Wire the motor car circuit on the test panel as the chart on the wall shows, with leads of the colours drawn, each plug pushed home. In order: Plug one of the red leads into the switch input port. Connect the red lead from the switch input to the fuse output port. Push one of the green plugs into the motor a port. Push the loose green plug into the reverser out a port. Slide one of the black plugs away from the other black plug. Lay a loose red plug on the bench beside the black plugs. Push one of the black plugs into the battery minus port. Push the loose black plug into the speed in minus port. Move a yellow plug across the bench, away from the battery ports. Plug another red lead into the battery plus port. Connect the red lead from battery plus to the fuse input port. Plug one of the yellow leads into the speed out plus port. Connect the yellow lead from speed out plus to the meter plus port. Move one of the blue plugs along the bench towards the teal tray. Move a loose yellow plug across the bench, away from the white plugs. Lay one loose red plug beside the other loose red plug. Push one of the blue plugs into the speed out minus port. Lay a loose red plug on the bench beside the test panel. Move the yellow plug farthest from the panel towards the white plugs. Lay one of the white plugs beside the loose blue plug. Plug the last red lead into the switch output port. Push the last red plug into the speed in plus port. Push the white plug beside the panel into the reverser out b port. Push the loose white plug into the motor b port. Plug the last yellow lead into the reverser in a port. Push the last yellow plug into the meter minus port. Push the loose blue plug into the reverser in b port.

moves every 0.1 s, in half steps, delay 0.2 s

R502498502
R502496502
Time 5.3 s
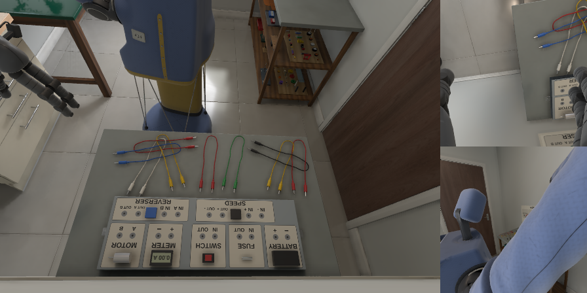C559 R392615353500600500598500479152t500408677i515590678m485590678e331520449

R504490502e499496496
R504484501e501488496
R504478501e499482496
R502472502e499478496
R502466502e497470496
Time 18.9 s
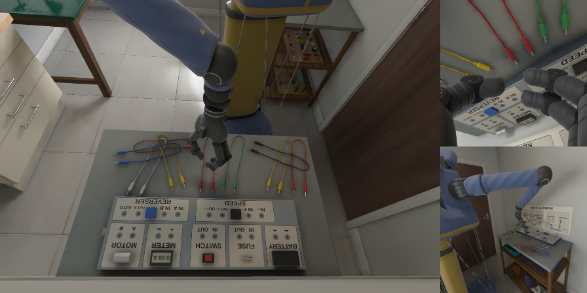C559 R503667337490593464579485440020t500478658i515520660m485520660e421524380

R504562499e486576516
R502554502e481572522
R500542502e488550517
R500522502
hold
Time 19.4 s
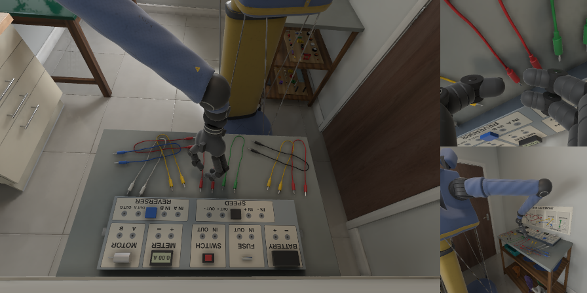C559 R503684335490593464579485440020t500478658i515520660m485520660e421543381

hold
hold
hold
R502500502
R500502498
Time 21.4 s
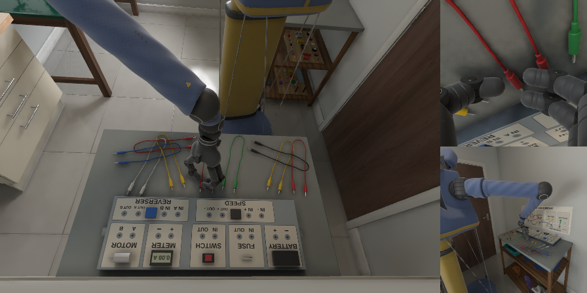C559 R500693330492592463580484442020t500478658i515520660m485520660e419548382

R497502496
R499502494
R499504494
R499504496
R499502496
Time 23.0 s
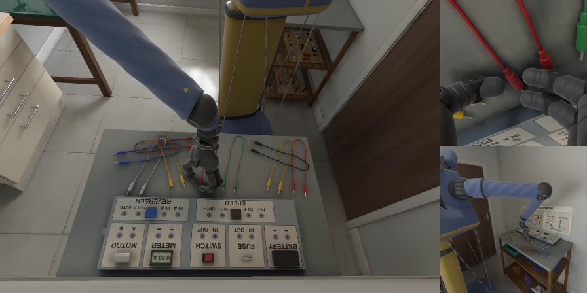C559 R499696327492592463580484442017t500480658i515519660m485519660e420549382

Rt500503500i500495500m500495500
Rt500503500i500495500m500495500
Rt500504500i500495500m500495500
Rt500499500i500500501m500499500
Rt500502498i500498499m500498499
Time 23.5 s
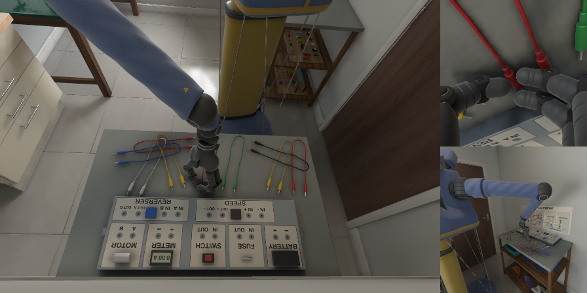C559 R499695327492592463580484442004t500485659i515512660m485511660e420549383

Rt500506496i500495497m500496497
Rt500510495i500491496m500493496
hold
Rt500509495m500497499
Rt500509495i500489495m500499501
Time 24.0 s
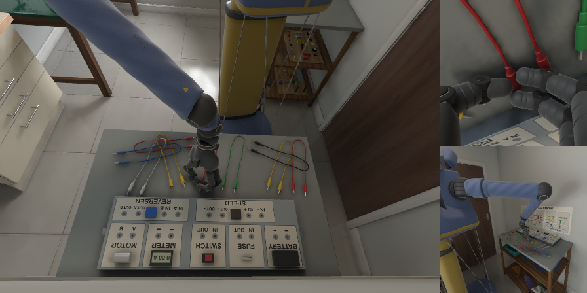C559 R499695327492592463580484442000t500487658i515512660m485507659e420549383

R502496502m500498499
R502488502m500497499
R501478504t500508495i500489495m500498499
R503468506t500506496i500490495m500500501
R503460508t500504498i500492497m500502502
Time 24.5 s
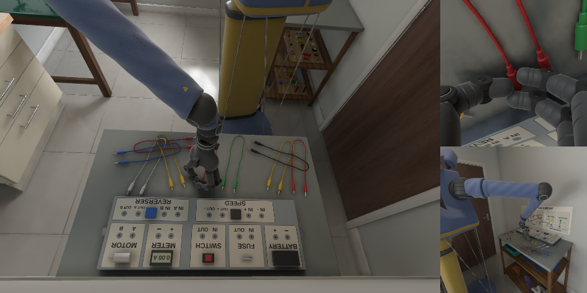C559 R499695327492592463580484442000t500488659i515512661m485503657e419549383

R503456508m500502501
R503466504t500505497i500492496m500501500
R502484502t500506496i500492495m500499499
Rt500507495i500491495
hold
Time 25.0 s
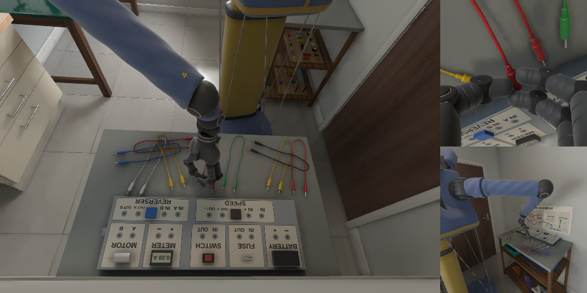C559 R499685329492592462580484443000t500488659i515511661m485504658e417545385

hold
hold
hold
R499496504t500504497i500493496m500501500
hold
Rm500501501
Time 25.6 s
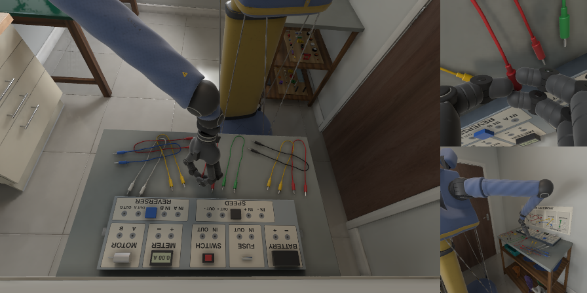C559 R499685329492592463580484442000t500488659i515512661m485503658e417545385

Rt500505497i500492496
Rt500506496m500499500
R502492502502498502500t500507496i500491495m500498499
R502472498501492504500e500482498
R503454494501484510500m500499499e501472494
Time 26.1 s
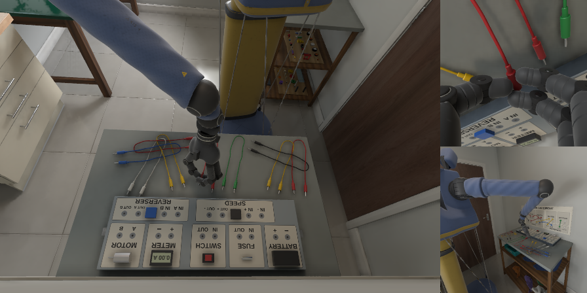C559 R499685329492592463580484443000t500488659i515511661m485504658e416545385

R505446493502472518500e510472487
R505448493503462525500e518472482
R505450493506456529500t500508494i500490494m500499499e525472477
R505452491506454533500t500509494i500489494m500498499e532468468
R506456487508452533500t500510494e537466466
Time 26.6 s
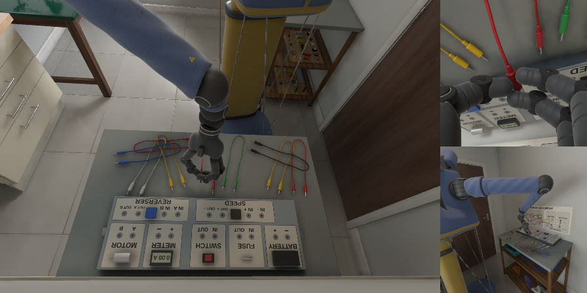C559 R499673327487591462594498465000t500488659i515511661m485503657e418538383

R506460485510452534500m500498499
R505462480510454534500t500509494
R507466477510454534500
R508472473512452536500e549474464
R508476469512454536500e551476464
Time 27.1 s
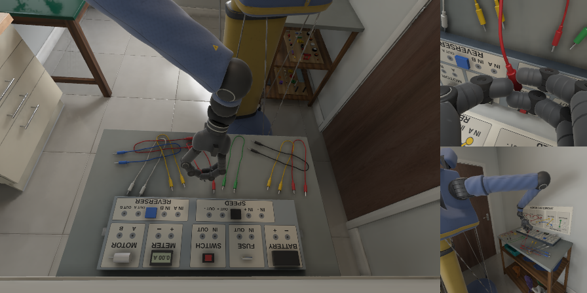C559 R500663322477589460595529510000t500488659i515512661m485502657e427529374

R508482469514456534500e549484466
R506484467516456534500e549484468
R506490467516456534500e550488468
R506492467516456534500e548488472
R508494467518456533500e550488472
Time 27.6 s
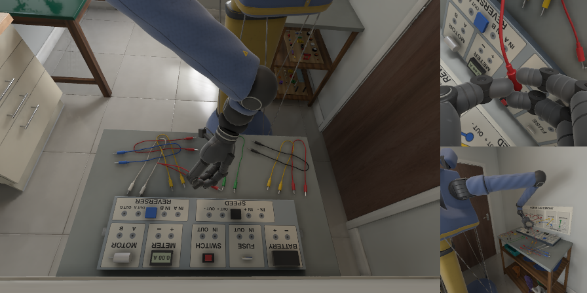C559 R501658313467585459567551553000t500488659i515512661m485502657e441523365

R509496465518456533500e552492472
R507496465518458535500e554496473
R507496463520458535500e556498473
R507498463522460533500e556496475
R509500463522460533500e558500475
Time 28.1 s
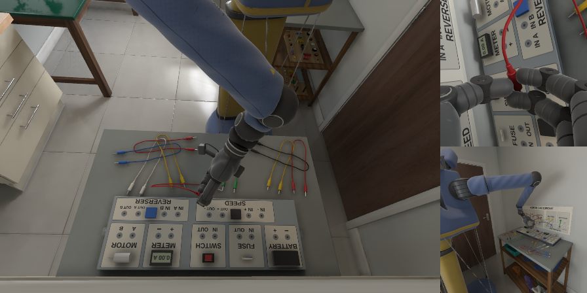C559 R502658302458580458520553582000t500488659i515512661m485502657e456519357

R509502461524458535500i500488493e562500476
R507506459524460533500
R507510459524462531500
R505518462522466531500
R506532469517474524500
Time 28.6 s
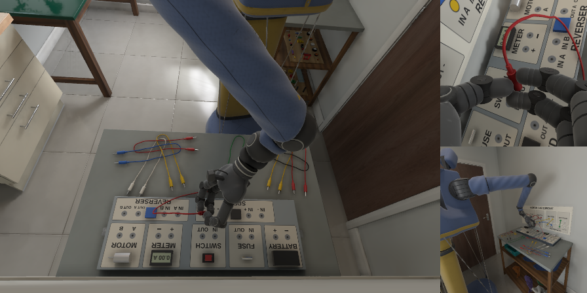C559 R504659292450576458476535591000t500488659i515512661m485502657e472518350

R505544480512482516500
R503548490507490509500
R502542498e506550497
R502522502
Rt500508495
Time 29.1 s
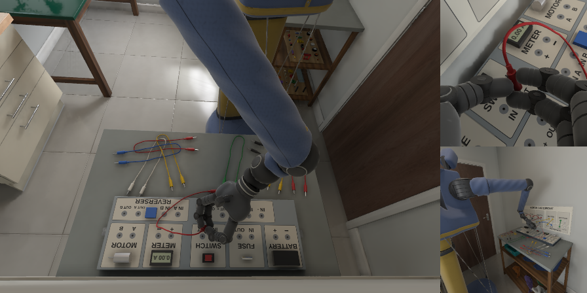C559 R504671283444572458451513586000t500488659i515512661m485502657e485526346

Rt500505497i500491495m500501501
R502496502t500503498i500492495m500502501
Rt500504497
Rt500505497i500492495
R500498502t500506497i500491495m500499500
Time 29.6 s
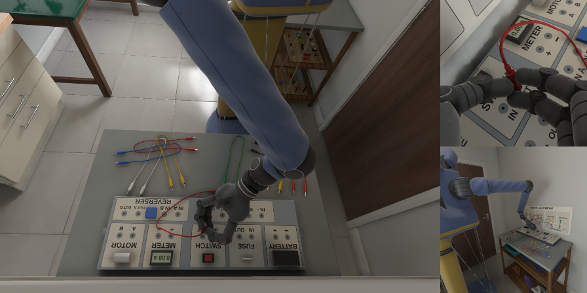C559 R504673283445572458451514586000t500488659i515511661m485503658e485530346

hold
hold
Rt500506496
hold
hold
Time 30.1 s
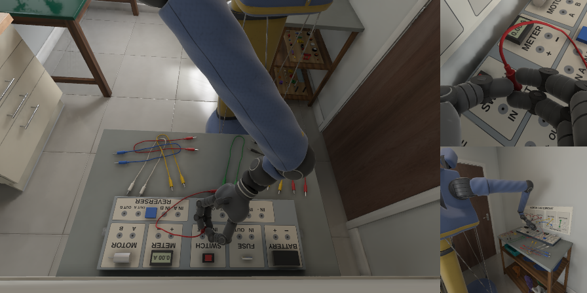C559 R504673283445572458451514586000t500488659i515511661m485503658e484530346

R517508492495500505500
R532520484491500509500
R541528483491500511500i500490494
R537526483493500511500
R523526491t500507496
